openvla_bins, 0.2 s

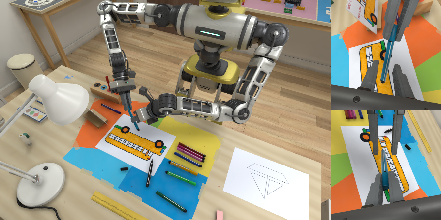R -165 -10 874, 21 97 9, -53 19 -83, 12. L -120 37 845, -61 28 74, 70 -24 67, 28. Base. Camera 777, -1 -66 -75

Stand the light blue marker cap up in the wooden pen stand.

108 102 136 153 100 139 0 140 148 117 106 157 130 65 128 128 128
